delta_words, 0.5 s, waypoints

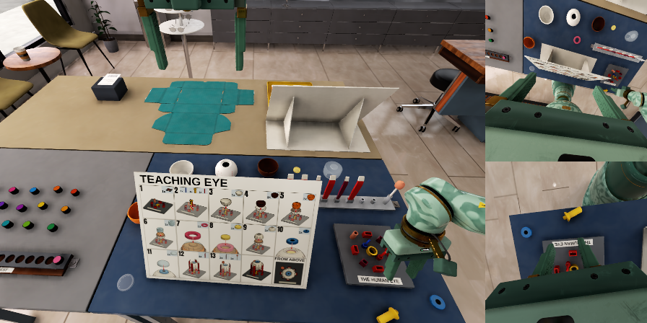R 366 564 164, 3 95 -32, -100 1 -8, 44. L -66 155 355, 0 100 -1, 100 0 -3, 110. Base. Camera 660, 0 74 67, 100 0 0

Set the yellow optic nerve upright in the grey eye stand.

R left 3 down 4 near 41 tipnear 12 cw 44 tipleft 4 L right 0
